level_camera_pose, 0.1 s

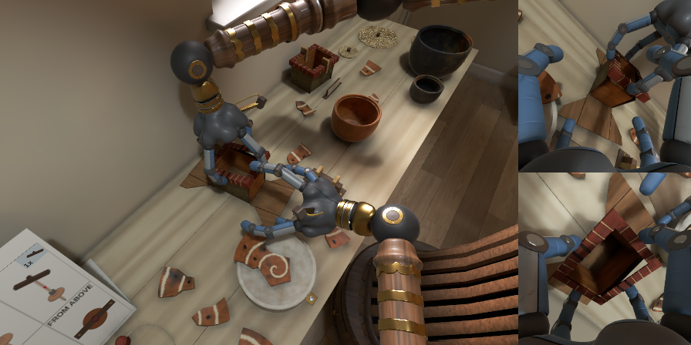R -71 607 443, 23 96 -14, -49 -1 -87, 110, tips 0 -63 179, 78 3 178, 0 67 178, -79 3 178. L 15 598 330, -80 40 45, -30 -91 27, 176, tips 0 95 179, 95 0 179, 0 -101 178, -95 0 179. Base. Camera 720, -1 83 55, 100 2 0
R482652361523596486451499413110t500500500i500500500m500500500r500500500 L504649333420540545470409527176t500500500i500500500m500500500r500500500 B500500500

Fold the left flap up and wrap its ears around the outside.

R483653361526596486451500413095t500516497i454509491m499453485r546509492 L505646335418531549483406531159m500513503
